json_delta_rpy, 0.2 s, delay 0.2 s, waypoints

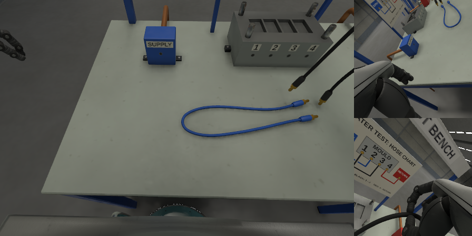R 501 -422 417, 31 -14 -94, 86 -38 34, 0, tips 18 34 107, 25 51 109, 6 45 63. L 450 420 165, 0 0 -100, -65 76 0, 96, tips 15 12 123, 21 -104 125, 4 -107 125. Base. Head 1 59. Camera 167 1 421, 51 1 -86, 2 -100 0

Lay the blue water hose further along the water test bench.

{"right": {"position": {"x": -0.9, "y": -68.1, "z": -45.3}, "rotation": {"roll": 0.1, "pitch": 0.0, "yaw": -12.0}, "thumb": {"thumb_x": 0.5, "thumb_y": 5.4, "thumb_z": -3.9}, "index": {"index_x": -4.4, "index_y": -6.7, "index_z": -4.7}, "middle": {"middle_x": 0.0, "middle_y": -0.5, "middle_z": 0.4}}, "left": {"position": {"x": -0.4, "y": 0.0, "z": -0.5}, "rotation": {"roll": 0.5, "pitch": 0.6, "yaw": 0.0}, "thumb": {"thumb_x": -0.1, "thumb_y": -0.3, "thumb_z": 0.1}, "index": {"index_x": 0.1, "index_y": -1.8, "index_z": -0.7}, "middle": {"middle_x": 0.0, "middle_y": 0.2, "middle_z": 0.0}}, "base": {"forward": 0.1, "left": -0.2, "turn_left": 0.0}, "head": {"pan": -0.1, "tilt": 0.0}}
